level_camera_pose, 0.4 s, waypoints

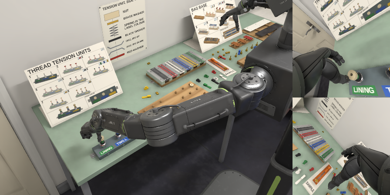R 419 641 1302, 0 100 0, -72 0 69, 81, tips 13 -10 103, 18 89 104, 3 90 105, -11 90 102, -24 88 86. L -263 851 734, 0 100 0, 88 0 -48, 38, tips 11 -10 105, 20 -60 105, 6 -60 105, -8 -34 55, -18 -33 50. Base. Camera 933, -3 65 76, 100 4 0
R605660575500600500428500569081t500500500i500500500m500500500r500500500l500500500 L434713433500600500588500452038t500500500i500500500m500500500r500500500l500500500 B500500500

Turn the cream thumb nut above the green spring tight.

R605661576500600500428500569081 L438713439500600500588500452028t499490499i500501500
